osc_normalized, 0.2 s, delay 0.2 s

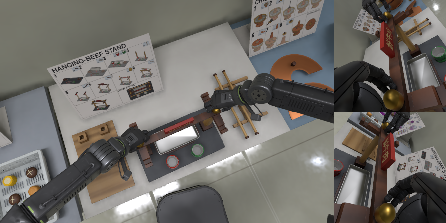R 514 -139 265, -1 0 -100, 28 96 0, 36, tips 12 15 104, 20 63 105, 5 64 105, -8 34 55, -18 33 50. L 463 161 262, -1 3 -100, -51 86 3, 36, tips 12 -15 104, 20 -64 106, 5 -63 105, -8 -34 55, -18 -33 50. Base. Camera 329 95 1047, 27 -7 -96, -25 -97 0

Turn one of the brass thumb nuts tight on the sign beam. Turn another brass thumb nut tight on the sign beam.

[0.001, 0.000, -0.003, 0.004, -0.001, 0.348, 0.09, 0.000, 0.000, 0.000, 0.000, 0.000, 0.000, 0.000, 0.000, 0.000, 0.000, 0.000, 0.000, 0.000, 0.000, 0.000, 0.007, 0.005, 0.001, -0.001, -0.015, 0.601, 0.09, 0.000, 0.000, 0.000, 0.000, 0.000, 0.000, 0.000, 0.000, 0.000, 0.000, 0.000, 0.000, 0.000, 0.000, 0.000, 0.000, 0.000, 0.000]
